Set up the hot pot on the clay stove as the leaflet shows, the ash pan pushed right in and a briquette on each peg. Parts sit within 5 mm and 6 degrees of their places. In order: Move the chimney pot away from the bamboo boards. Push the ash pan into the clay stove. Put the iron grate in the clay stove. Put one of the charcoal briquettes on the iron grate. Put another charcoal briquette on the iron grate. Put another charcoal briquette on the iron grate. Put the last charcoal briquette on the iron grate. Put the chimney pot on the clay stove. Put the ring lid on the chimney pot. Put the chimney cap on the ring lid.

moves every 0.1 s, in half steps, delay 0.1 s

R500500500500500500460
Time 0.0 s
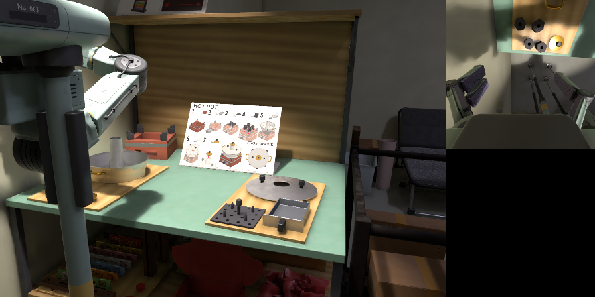C514 R347551534500600500597500476120e433515522

R510502513500498500460
R526508537500498500460
R543512560500496500460
R554516576500494500464
R563518586500492500500e535524495
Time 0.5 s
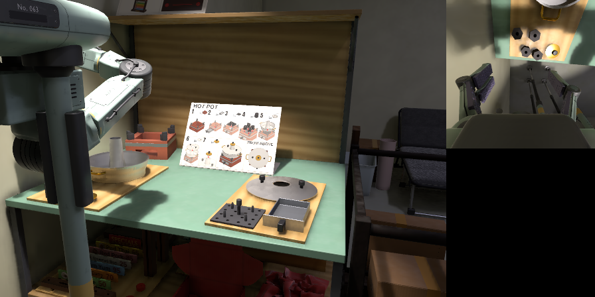C514 R353552543500600500598500478097e436518522

R564518587500492500500e531520495
R564518587502492499500e526514495
R562518588502492499500e521494488
R562518588502492499500e514496492
R566516591502494499500e508508499
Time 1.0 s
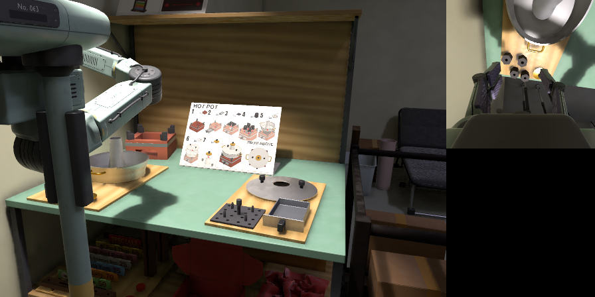C514 R370557566500600499599500485074e444522521

R563518590502494499500e502514504
R561518586502492499500e494512507
R560520585502492499500e489514509
R557522582502494499500e485516511
R549528570502494499500e485518511
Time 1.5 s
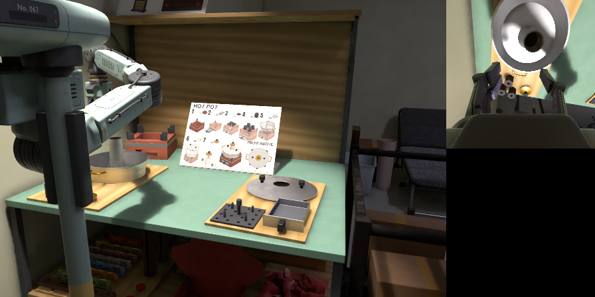C514 R388563590500600499600500492074e443525522

R533534549e491518509
R518534529
R506528513
R499518503502498499500
hold
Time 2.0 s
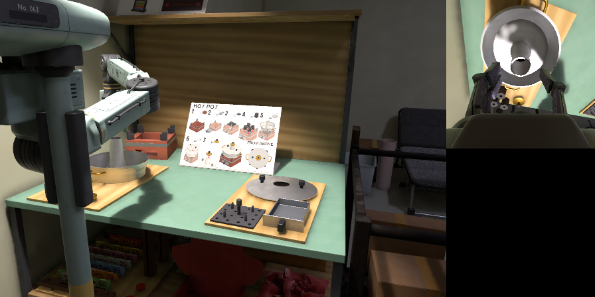C514 R395571599500600499600500494074e441530525

hold
R500502500
R500520500503502501500
R499542498
R502554499
R500552500e511522499
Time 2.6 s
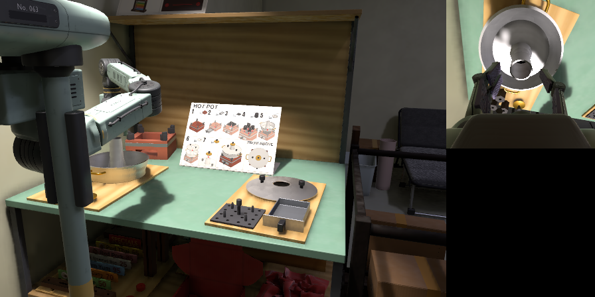C514 R395575599500600501600500494074e443533524

R500544500e510518498
R500532500500500500465e506514499
R500518500
R500508500
R500502500
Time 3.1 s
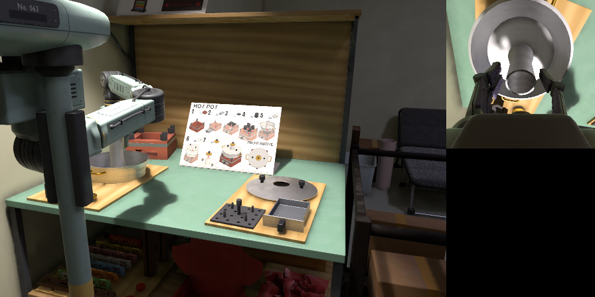C514 R395586599500600501600500494070e445538525

hold
hold
hold
hold
hold
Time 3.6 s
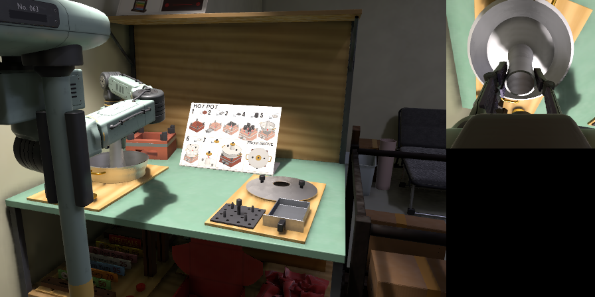C514 R395586599500600501600500494050e445538525

R507484492500502500500
R520472480500506500500
R541466459500512500500
R560472440500516500500e573486453
R574484427500520500500e588488438
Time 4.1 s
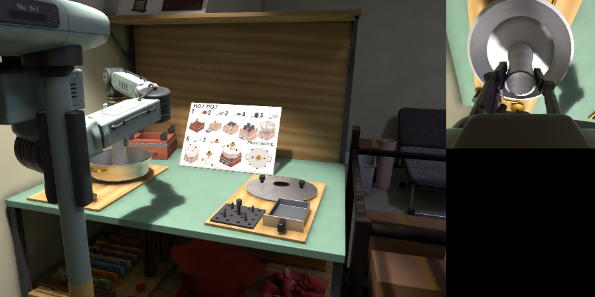C514 R401582593500600501599500488050e450536521

R578490421498522501500e588496432
R581494417498522501500e585502426
R580496420498522501500e575498424
R582498419497522499500e572500417
R581498417497522499500e566502413
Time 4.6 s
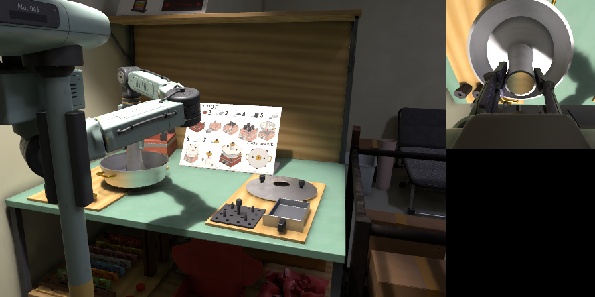C514 R421580572500600502595501468050e473535502

R581496417498522501500e560502409
R580496420498522501500e554504405
R580498420498524501500e547506402
R579502422498524501500e540506400
R572508427498520501500
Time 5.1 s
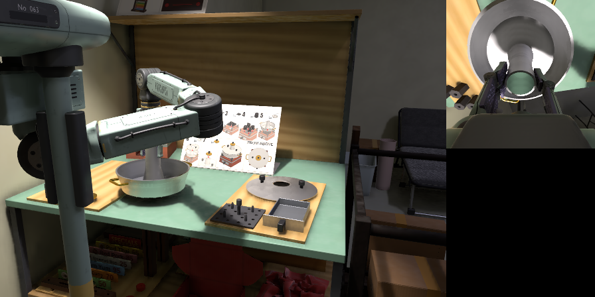C514 R443581550500600501586501449050e489537476

R561514437497516499500
R541522459497512499500
R521528479
R508524494500502500500
R502516499
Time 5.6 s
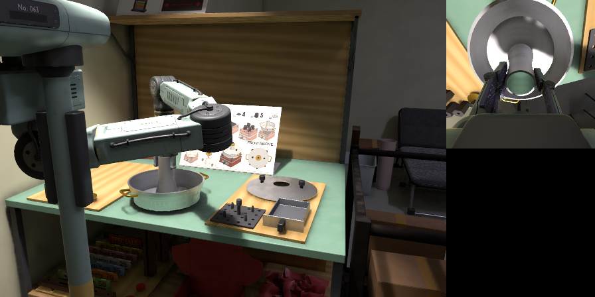C514 R454587538500600500580500440050e495541459

hold
hold
R500500500500500500524
hold
hold
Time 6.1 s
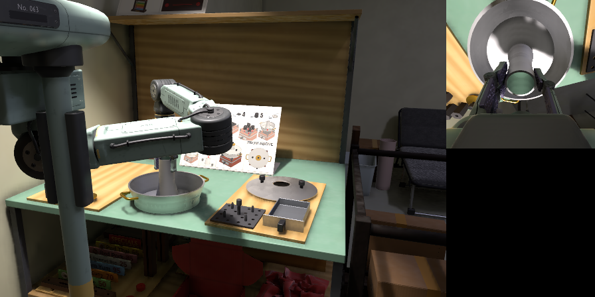C514 R454589538500600500580500440052e495543458

hold
hold
hold
hold
hold
R500474500e499482498
